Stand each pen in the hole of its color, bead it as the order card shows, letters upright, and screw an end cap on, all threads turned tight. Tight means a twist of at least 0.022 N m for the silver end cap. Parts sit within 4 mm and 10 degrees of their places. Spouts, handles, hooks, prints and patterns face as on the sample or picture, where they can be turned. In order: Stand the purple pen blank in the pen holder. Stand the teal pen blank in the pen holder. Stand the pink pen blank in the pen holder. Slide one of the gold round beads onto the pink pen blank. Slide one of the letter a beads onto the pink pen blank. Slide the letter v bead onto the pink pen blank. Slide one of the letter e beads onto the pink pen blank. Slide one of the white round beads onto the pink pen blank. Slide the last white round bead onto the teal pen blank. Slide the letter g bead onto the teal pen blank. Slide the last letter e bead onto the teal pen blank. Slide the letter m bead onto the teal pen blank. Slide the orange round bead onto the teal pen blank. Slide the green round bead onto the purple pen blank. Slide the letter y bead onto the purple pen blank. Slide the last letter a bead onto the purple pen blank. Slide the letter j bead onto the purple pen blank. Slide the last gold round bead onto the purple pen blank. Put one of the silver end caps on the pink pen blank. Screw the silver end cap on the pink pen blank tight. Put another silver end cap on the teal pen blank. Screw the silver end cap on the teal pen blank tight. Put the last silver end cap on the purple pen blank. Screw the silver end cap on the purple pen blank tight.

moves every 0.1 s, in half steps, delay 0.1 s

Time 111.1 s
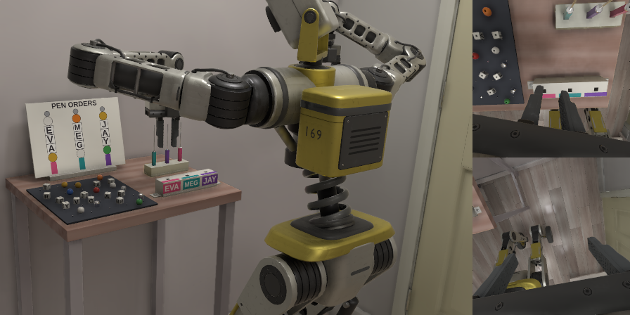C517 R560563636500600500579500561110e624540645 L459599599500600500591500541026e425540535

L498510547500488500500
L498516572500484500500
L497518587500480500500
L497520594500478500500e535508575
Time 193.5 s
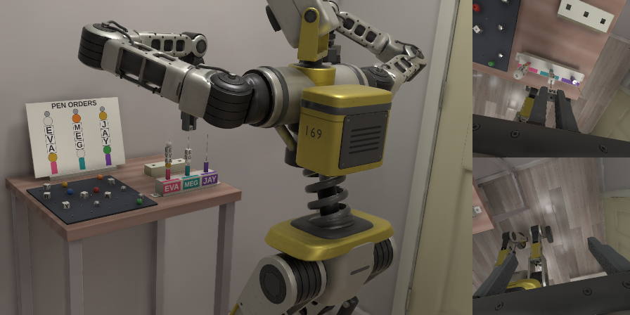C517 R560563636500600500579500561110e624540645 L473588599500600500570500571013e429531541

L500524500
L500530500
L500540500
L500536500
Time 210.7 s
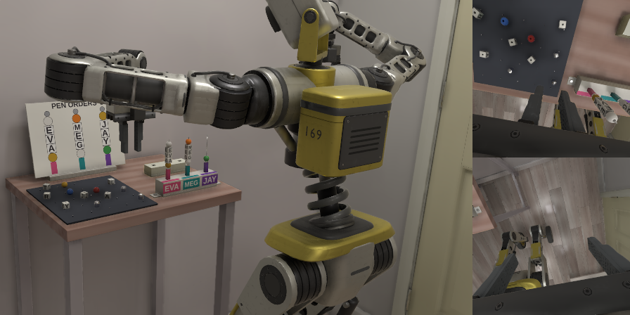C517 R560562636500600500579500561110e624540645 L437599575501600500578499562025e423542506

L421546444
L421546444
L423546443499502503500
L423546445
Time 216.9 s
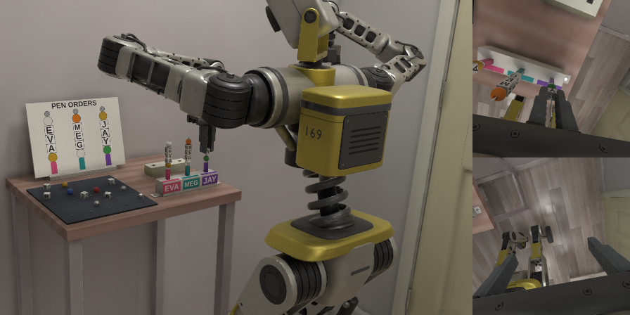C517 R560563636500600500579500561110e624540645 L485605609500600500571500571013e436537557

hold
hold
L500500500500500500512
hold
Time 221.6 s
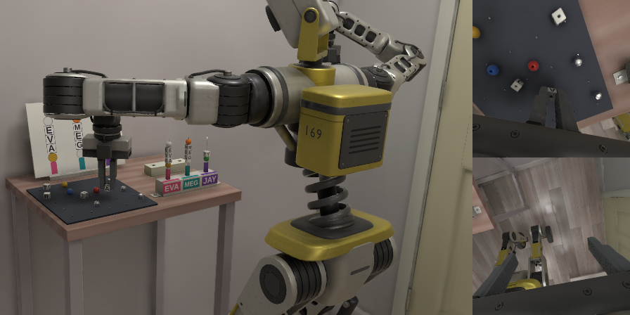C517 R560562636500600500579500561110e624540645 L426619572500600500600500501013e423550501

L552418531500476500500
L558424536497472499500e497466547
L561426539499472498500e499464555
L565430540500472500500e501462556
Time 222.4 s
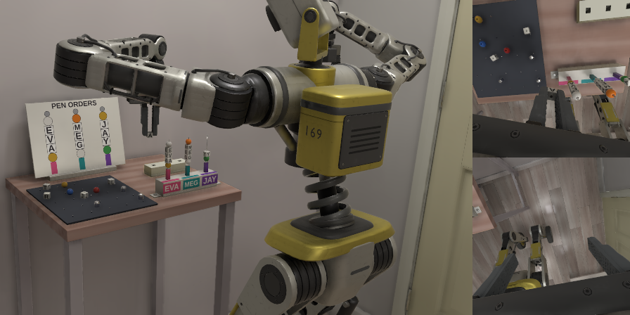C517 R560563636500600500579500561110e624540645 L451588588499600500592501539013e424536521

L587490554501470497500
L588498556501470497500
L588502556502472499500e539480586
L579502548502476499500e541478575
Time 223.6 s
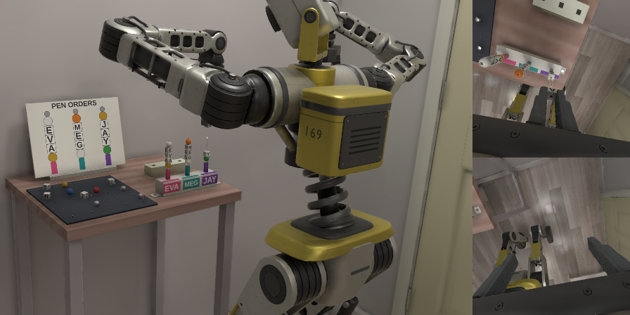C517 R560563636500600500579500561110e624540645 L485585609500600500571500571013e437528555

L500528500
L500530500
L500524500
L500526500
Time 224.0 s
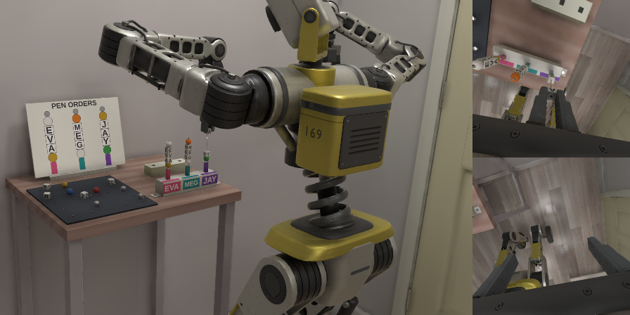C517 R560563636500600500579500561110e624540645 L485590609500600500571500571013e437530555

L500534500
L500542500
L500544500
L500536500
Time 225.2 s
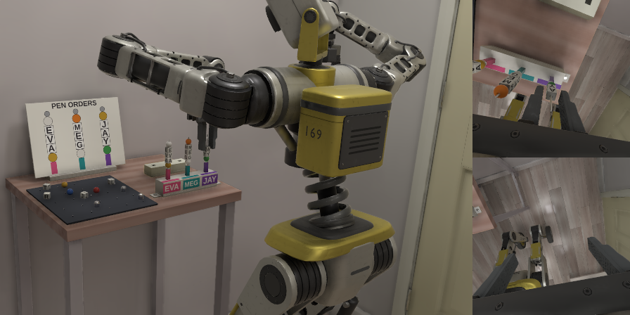C517 R560563636500600500579500561110e624540645 L485602609500600500571500571025e436537556

L500484500
L500456500
L485436492501498502500e498462480
L462430479500496500500
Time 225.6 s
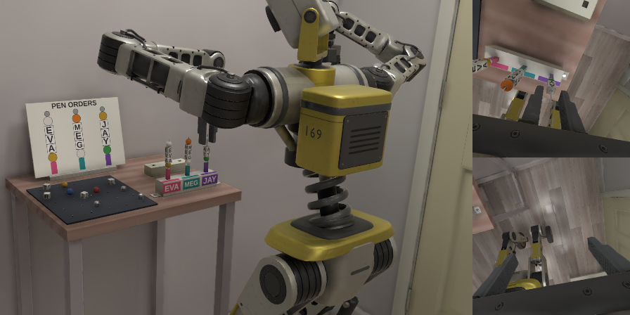C517 R560563636500600500579500561110e624540645 L484596609500600500571500571025e436535556

L434448465500494500500
L414480454500490500500
L404508449500490500500
L401524448498490501500
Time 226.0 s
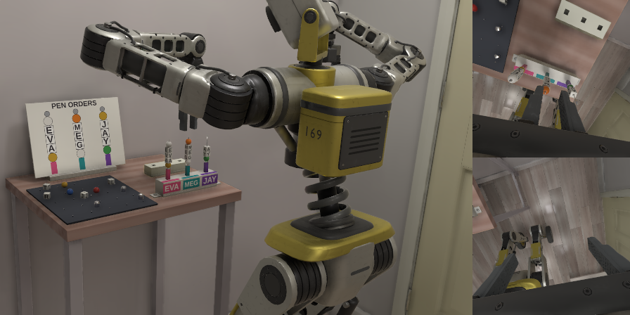C517 R560563636500600500579500561110e624540645 L469588601500600501566499575025e430531543

L403534447498490501500e472526414
L406542451500490500500e480526418
L409548452500490500500e485528423
L409552452498490501500e491528427
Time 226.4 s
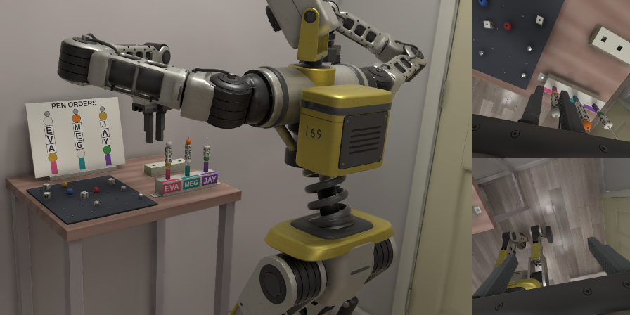C517 R560562636500600500579500561110e624540645 L446597589501600500560499580025e423539520

L409552454501490502500
L411552453501488502500
L411552453500488500500
L411552453498490501500
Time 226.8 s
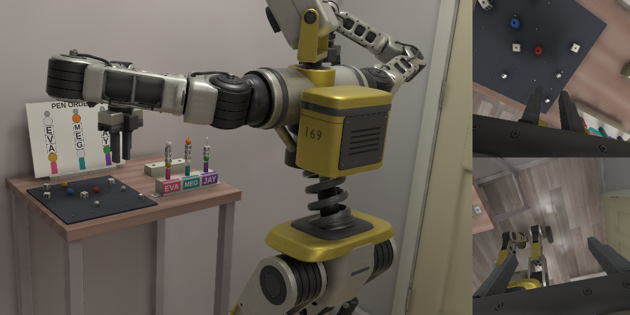C517 R560562636500600500579500561110e624540645 L429607580500600500554500584025e423543510

L417552458500492500500
L429550462501492502500
L451542474501492502500e502508487
L475528487
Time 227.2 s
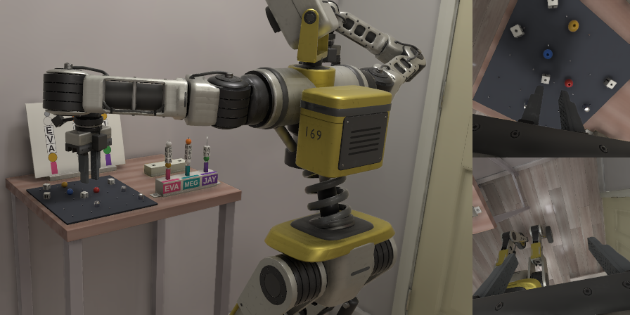C517 R560562636500600500579500561110e624540645 L413618571500600500548500587025e423549501

L491514497
hold
hold
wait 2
L500512500500498500500
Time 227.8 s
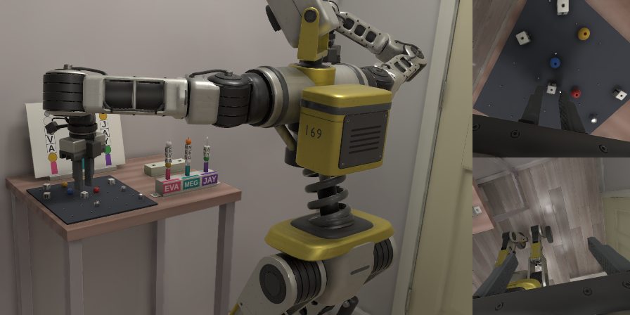C517 R560563636500600500579500561110e624540645 L411621570500600500547500588025e423549501

L500522500500496500500
L500526500
L501522502
hold
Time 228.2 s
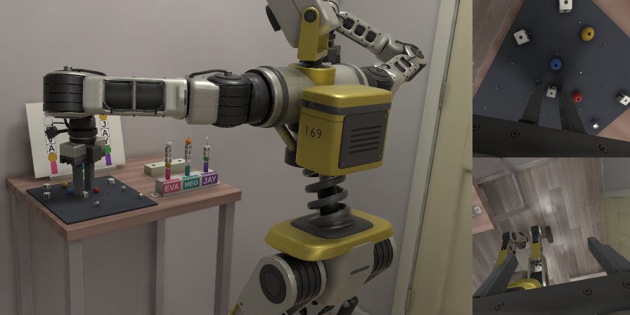C517 R560562636500600500579500561110e624540645 L411624570500600500546500589025e423550501

L500504500
L500500500
L500500500500500500475
hold
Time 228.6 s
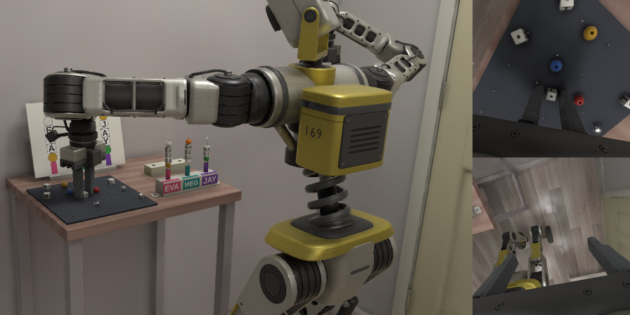C517 R560562636500600500579500561110e624540645 L411626570500600500546500589025e423551502

hold
hold
L503484501
L505460503
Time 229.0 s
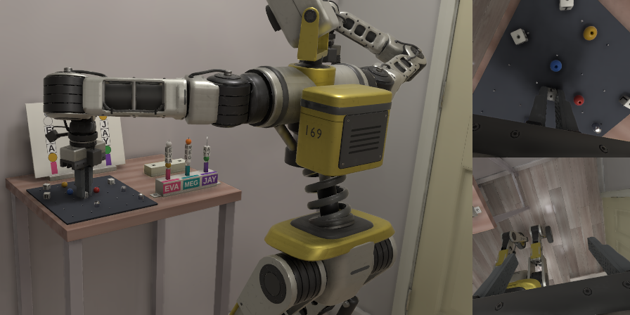C517 R560563636500600500579500561110e624540645 L411626570500600500546500589013e423551502

L521438512500502500500
L549432526497506499500
L571430538498510501500e497474528
L581434541500510500500e497470537
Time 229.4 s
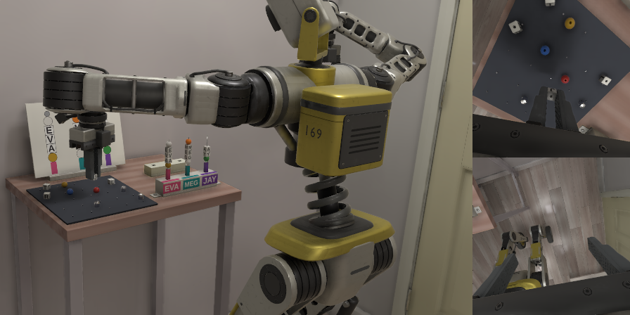C517 R560562636500600500579500561110e624540645 L418613574500600500549500587013e423548502

L581438541499510498500e498468539
L581440541499510498500
L581440543500510500500
L584440544500510500500
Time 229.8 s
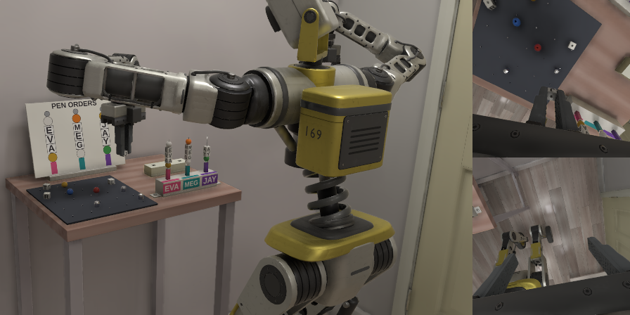C517 R560562636500600500579500561110e624540645 L435599583500600500555500584013e423541511

L584444546500510500500
L587452547499512498500
L591462548501512497500e518468574
L594472549502510499500e523470579
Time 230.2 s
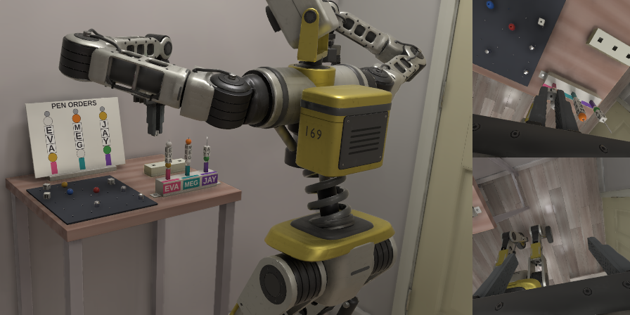C517 R560562636500600500579500561110e624540645 L454588593500600499562501579013e424535525

L596484551500510500500e530474585
L597494553500510500500e537482589
L589500547499510498500e539488580
L574502539501508497500
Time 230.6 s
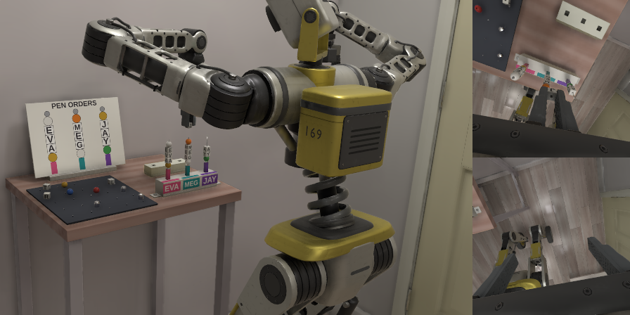C517 R560563636500600500579500561110e624540645 L475585604499600499567501574013e431529544

L553502527502506499500
L530500515
L513500508
hold
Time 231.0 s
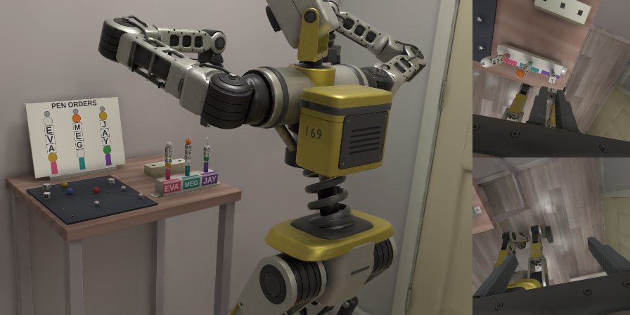C517 R560563636500600500579500561110e624540645 L484585609500600500570500571013e437528554

hold
hold
L499514498
L499528498
L500530500
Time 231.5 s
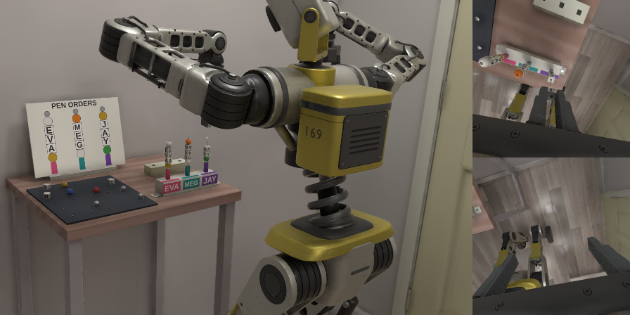C517 R560562636500600500579500561110e624540645 L485586609500600500570500571013e437529555

L500526500
L500532500
L500538500
L500536500
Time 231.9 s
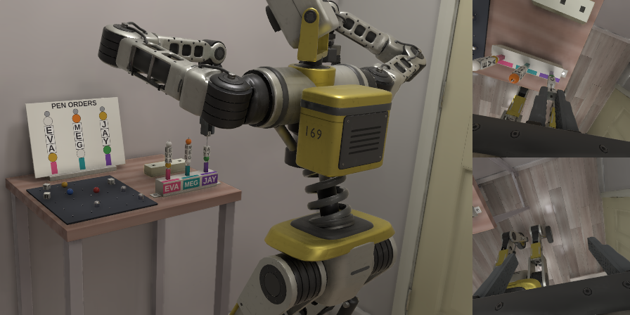C517 R560562636500600500579500561110e624540645 L485593609500600500570500571013e436532555

L500526500
L500514500
hold
hold
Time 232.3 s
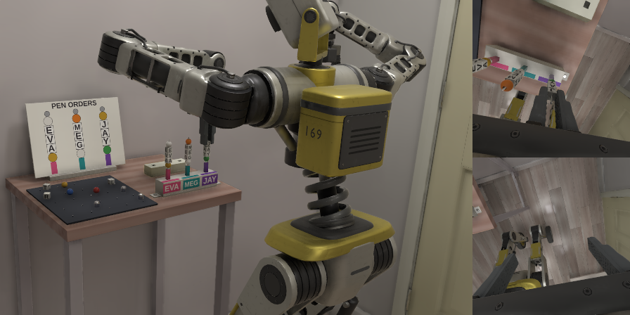C517 R560562636500600500579500561110e624540645 L485599609500600500570500571013e436535556

L500500500
L500500500500500500512
hold
hold
hold
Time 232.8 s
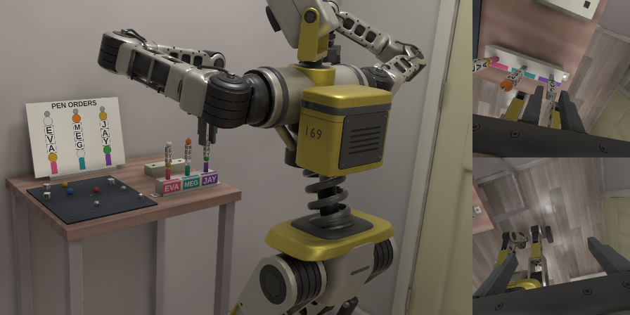C517 R560563636500600500579500561110e624540645 L485599609500600500570500571025e436535556

L500496500
L498474501
L491450499e500472487
L461444492500502500500e487472466
L429456483e474484447
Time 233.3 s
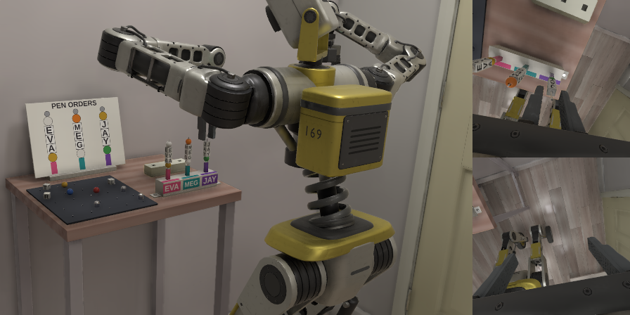C517 R560563636500600500579500561110e624540645 L484593609500600500570500571025e436532555

L406478476499502498500
L397498475500504500500
L395514473
L397522475500504500500
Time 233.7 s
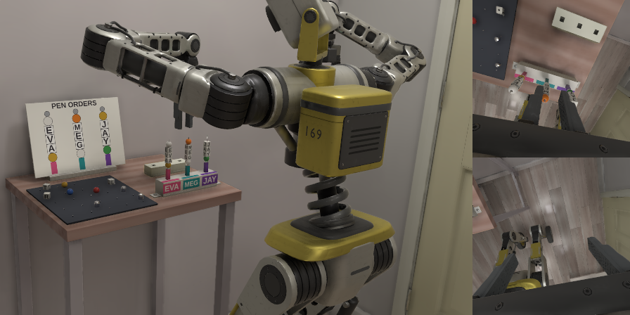C517 R560563636500600500579500561110e624540645 L466588604500600500572500570025e429532542

L397530475
L400538476498502501500e484522451
L402542477499502503500e488518458
L404544477501504502500e490524463
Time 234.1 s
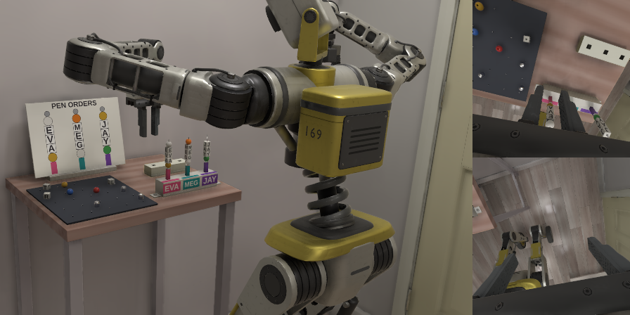C517 R560562636500600500579500561110e624540645 L444594599501600500573500568025e424538529

L404546477e492522463
L404546477500502500500
L404544477500504500500
L405546478
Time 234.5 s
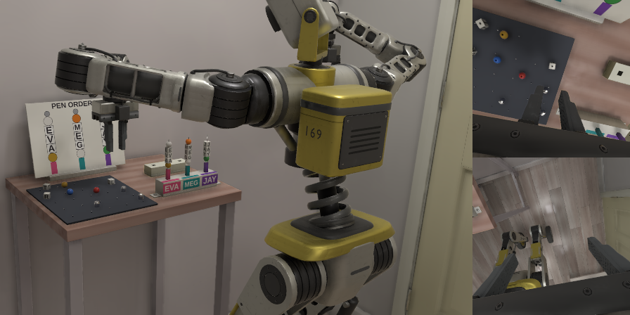C517 R560563636500600500579500561110e624540645 L420605593501600500575500567025e422544521

L404546477501502502500
L407546478501504502500
L420544480
L439540486
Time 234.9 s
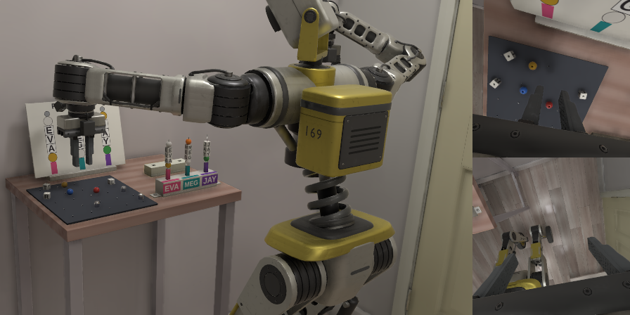C517 R560562636500600500579500561110e624540645 L402614589501600500576500565025e422548520

L464530493
L484520497501502502500
hold
L500502500
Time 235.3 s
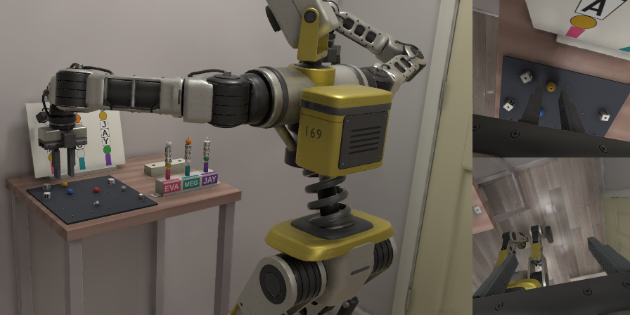C517 R560562636500600500579500561110e624540645 L394620587500600500577500564025e422551522

hold
hold
L500512500
L500522500
L500526500e499504509
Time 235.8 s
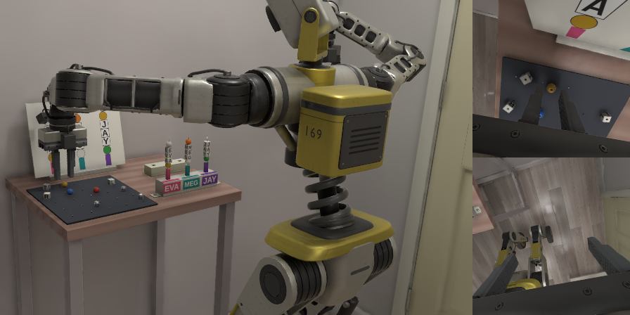C517 R560562636500600500579500561110e624540645 L393621587500600500577500564025e422552522

L501520502
L501510502
hold
L500502500
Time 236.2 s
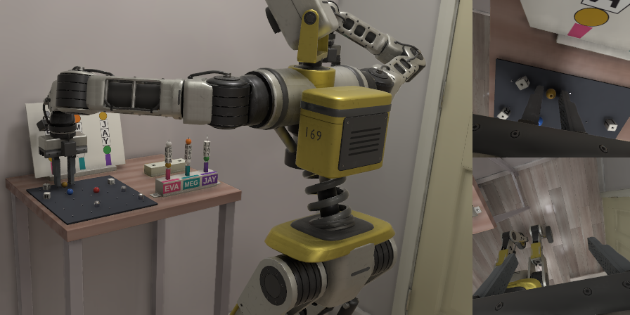C517 R560562636500600500579500561110e624540646 L394626587500600500577500564025e422553523

L500502500497500499475
hold
L500500500500500500500
hold
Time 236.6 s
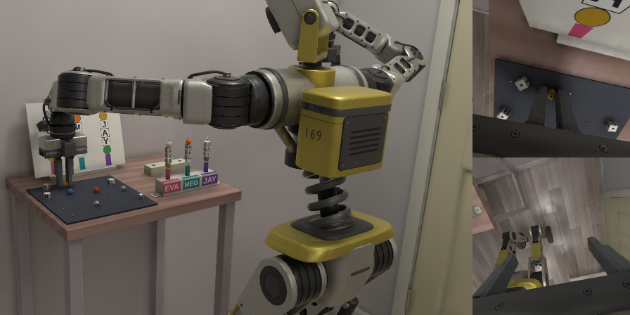C517 R560562636500600500579500561110e624540646 L394626587500600499577500564014e422553524

L500496500
L503474501
L511450503
L541440510
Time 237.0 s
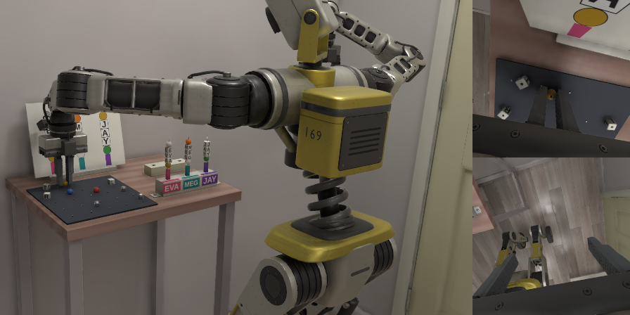C517 R560563636500600500579500561110e624540646 L394624587500600500577500564014e422552523

L571442517
L589448522
L593454522e501474504
L596458523e502474508
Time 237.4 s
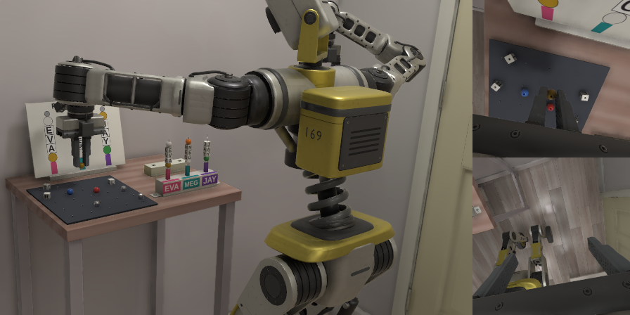C517 R560563636500600500579500561110e624540646 L407612590500600500577500564014e422547520

L596458523e503476516
L596456523e504478520
L596456523e506474525
L596458523
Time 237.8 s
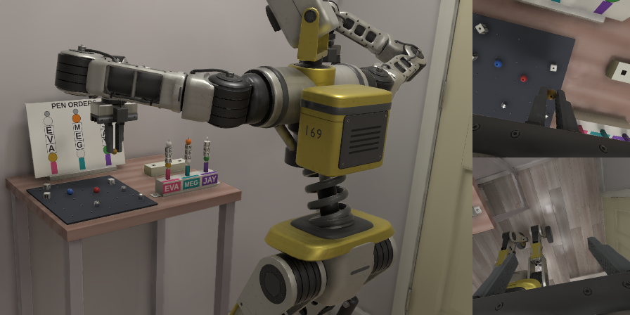C517 R560562636500600500579500561110e624540645 L427602595500600500577500564014e423542523

L596456523
L596456523
L596458523
L598464523
